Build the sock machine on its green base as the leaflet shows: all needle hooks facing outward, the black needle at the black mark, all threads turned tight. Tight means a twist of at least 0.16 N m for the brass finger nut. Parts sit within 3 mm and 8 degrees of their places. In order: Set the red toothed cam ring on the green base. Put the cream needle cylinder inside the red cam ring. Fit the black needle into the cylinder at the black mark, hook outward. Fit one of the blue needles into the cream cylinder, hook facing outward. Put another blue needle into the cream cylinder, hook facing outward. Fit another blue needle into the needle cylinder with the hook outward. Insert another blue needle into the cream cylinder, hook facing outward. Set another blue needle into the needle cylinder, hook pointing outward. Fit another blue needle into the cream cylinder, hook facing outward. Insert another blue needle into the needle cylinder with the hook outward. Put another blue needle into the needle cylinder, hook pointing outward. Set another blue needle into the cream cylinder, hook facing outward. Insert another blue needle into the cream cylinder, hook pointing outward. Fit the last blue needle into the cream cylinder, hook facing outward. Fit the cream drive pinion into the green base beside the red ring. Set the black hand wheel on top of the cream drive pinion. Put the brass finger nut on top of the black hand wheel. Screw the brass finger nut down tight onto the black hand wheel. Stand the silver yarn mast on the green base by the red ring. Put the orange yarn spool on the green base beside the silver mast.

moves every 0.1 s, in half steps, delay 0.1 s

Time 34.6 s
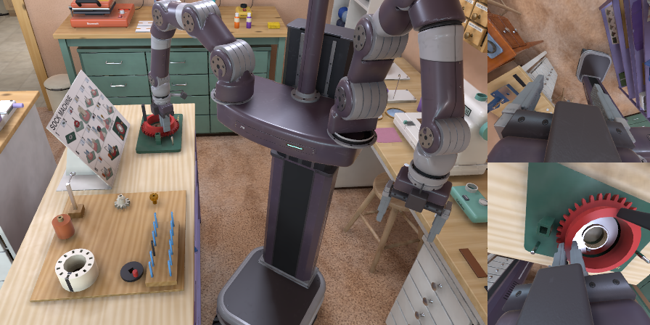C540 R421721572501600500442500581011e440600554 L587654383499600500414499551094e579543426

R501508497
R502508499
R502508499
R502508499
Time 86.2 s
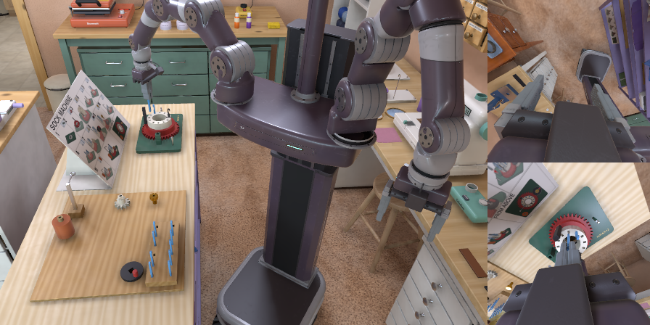C540 R403694587501600500539500592004e441592551 L587654383499600500414499551094e579542426

hold
hold
hold
hold
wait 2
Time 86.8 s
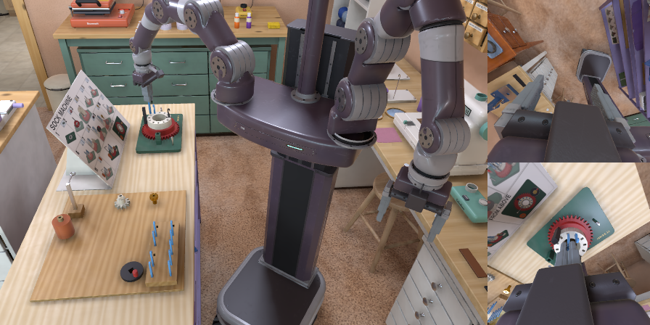C540 R403696587500600500539500592004e441593552 L587654383499600500414499551094e579542426

R503498496
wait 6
R501498497
R501500497
R501504497
R501506497
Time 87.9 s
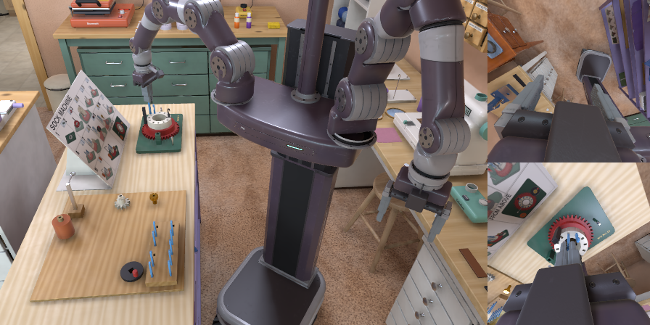C540 R403696587500600500539500592004e441593551 L587654383499600500414499551094e579542426

R502508499
R502510499
R502508499
R501508497
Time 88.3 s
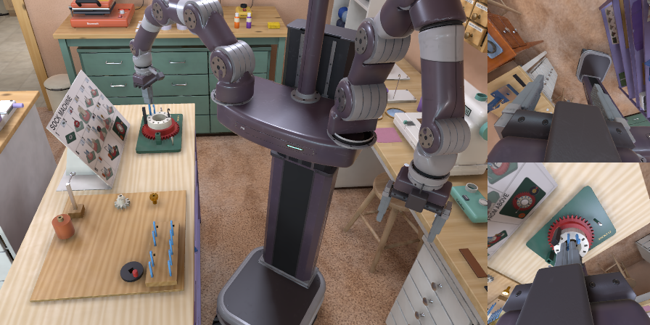C540 R403698587500600500539500592004e441595552 L587654383499600500414499551094e579542426

R502508499
R502508499
R502508499
R501510497
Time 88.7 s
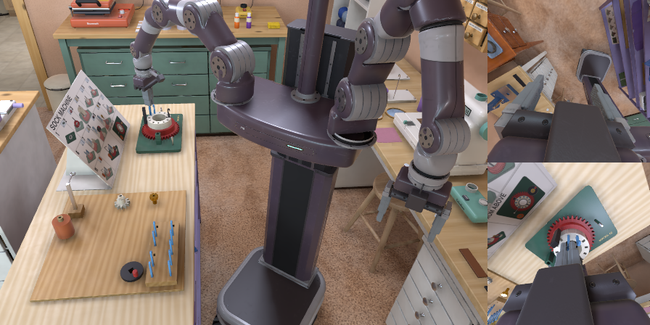C540 R403700587500600500539500592004e440596552 L587654383499600500414499551094e579542426

R501508497
R502508499
R502508499
R502508499
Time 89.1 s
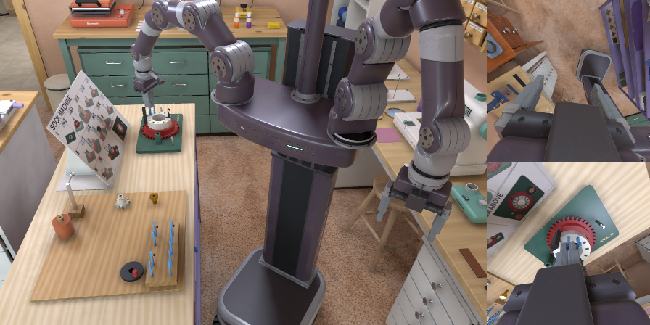C540 R403703587500600500539500592004e440598552 L587654383499600500414499551094e579542426

R501508497
R501508497
R502508499
R502508499
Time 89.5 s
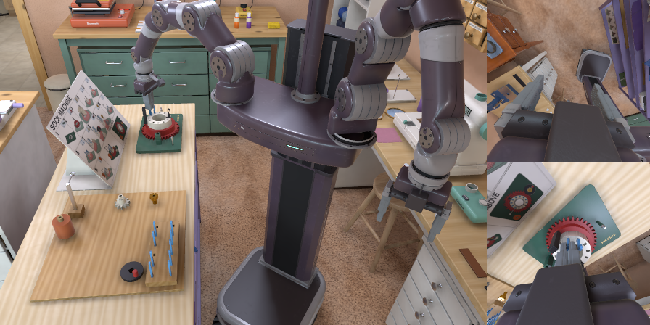C540 R403705586500600500539499592004e440600553 L587654383499600500414499551094e579542426

R502510499
R501510497
R501506497
hold
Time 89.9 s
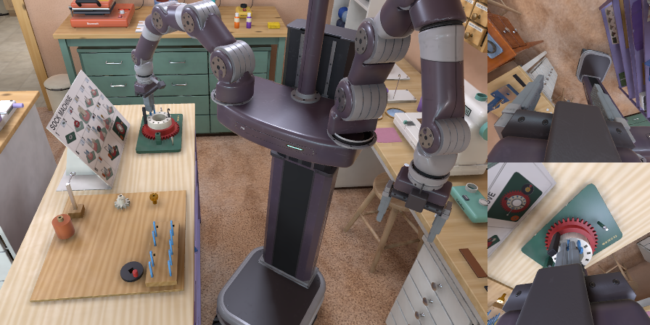C540 R403707587500600500539500592004e439601553 L587654383499600500414499551094e579542426

hold
hold
R500500500
hold
hold
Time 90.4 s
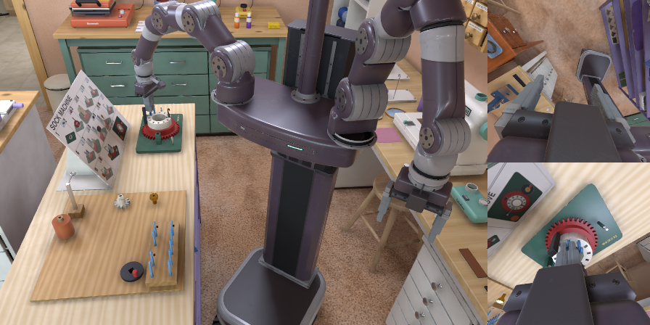C540 R403707587500600500539499592004e439602553 L587654383499600500414499551094e579542426

hold
R502498499
hold
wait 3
R500498500500500500510
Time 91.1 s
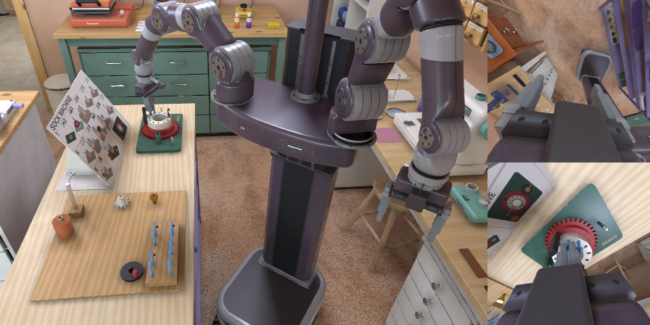C540 R403707587500600500539500592004e440601553 L587654383499600500414499551094e579542426

R500498500500500500506
hold
R501498497
R501494497
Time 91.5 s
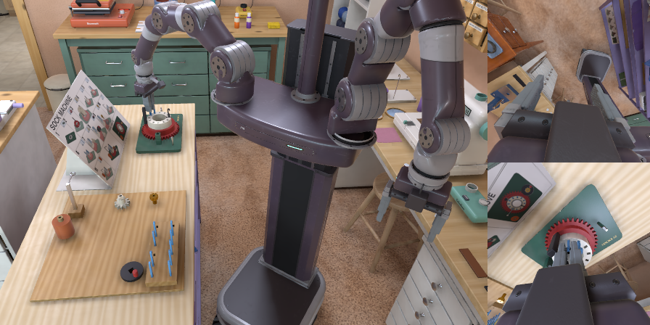C540 R403707587500600500539500592010e439602553 L587654383499600500414499551094e579542426

R503484496
R504468498
R502452499
R504446485500502500500
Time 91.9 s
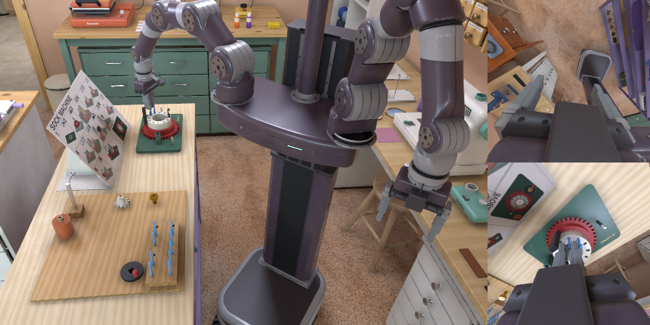C540 R403703587500600500539500592010e440599553 L587654383499600500414499551094e579542426

R510452457500506500500
R518460424500514500500
R525472394498522501500
R530482371498526501500
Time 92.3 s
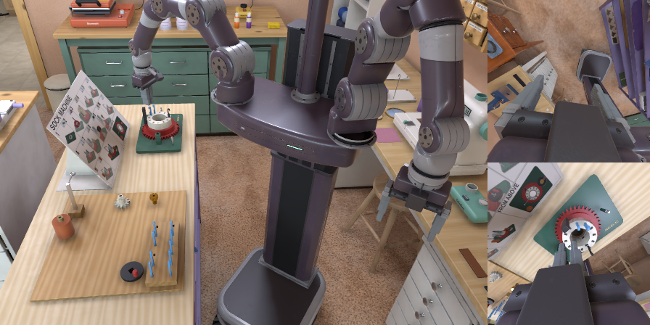C540 R406693576500600501546499589010e442587547 L587654383499600500414499551094e579542426

R533490363497526499500
R533494363497526499500
R533498365497526499500
R533500365497526499514
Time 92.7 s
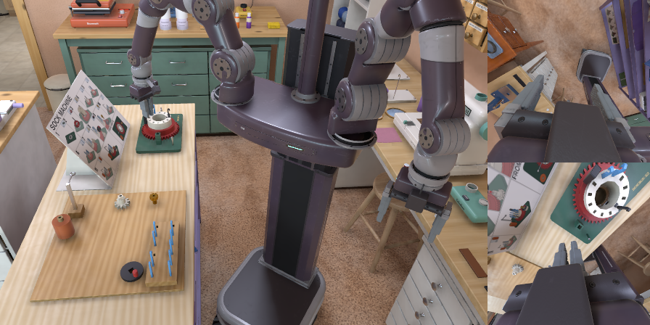C540 R412692548499600501562500579010e443576532 L587654383499600500414499551094e579542426

R533500365497526499500
R533502363497526499500
R533504363497528499500
R533506365497528499500
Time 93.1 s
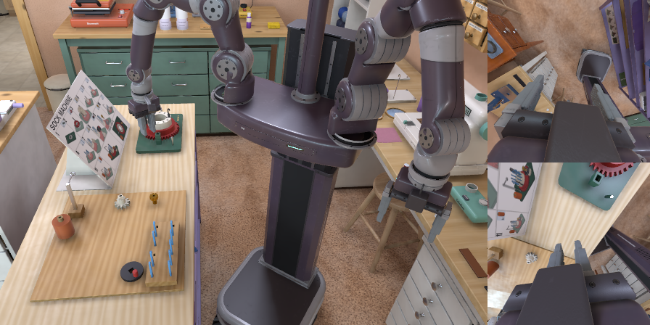C540 R419692520500600501576499565024e444571516 L587654383499600500414499551094e579542426

R533506365496526500500
R533506365496526500500
R533506365496526500500
R533508365497526499500
